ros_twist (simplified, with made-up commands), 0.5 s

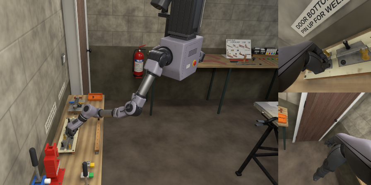R 455 -394 1216, 0 0 -100, 100 0 0, 96, tips 15 -12 123, 26 105 124, 5 106 125, -16 106 122, -40 102 103. L 417 632 901, 4 12 -99, -42 -90 -13, 0, tips 16 -40 123, 21 -55 125, 5 -56 125, -12 -43 56, -28 -40 51. Base. Camera -654 1324 1892, 53 -71 -46, -78 -62 5

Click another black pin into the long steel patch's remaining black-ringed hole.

right_twist: {linear: {x: 0.000, y: 0.000, z: 0.000}, angular: {x: 0.00, y: 0.00, z: 0.00}}
right_gripper: {position: 0.096}
right_thumb: {thumb_x: 0.000, thumb_y: 0.000, thumb_z: 0.000}
right_index: {index_x: 0.000, index_y: 0.000, index_z: 0.000}
right_middle: {middle_x: 0.000, middle_y: 0.000, middle_z: 0.000}
right_ring: {ring_x: 0.000, ring_y: 0.000, ring_z: 0.000}
right_little: {little_x: 0.000, little_y: 0.000, little_z: 0.000}
left_twist: {linear: {x: -0.004, y: -0.002, z: -0.007}, angular: {x: 0.00, y: 0.00, z: 0.00}}
left_gripper: {position: 0.000}
left_thumb: {thumb_x: 0.000, thumb_y: 0.000, thumb_z: 0.000}
left_index: {index_x: 0.000, index_y: 0.000, index_z: 0.000}
left_middle: {middle_x: 0.000, middle_y: 0.000, middle_z: 0.000}
left_ring: {ring_x: 0.000, ring_y: 0.000, ring_z: 0.000}
left_little: {little_x: 0.000, little_y: 0.000, little_z: 0.000}
cmd_vel: {linear: {x: 0.000, y: 0.000}, angular: {z: 0.000}}
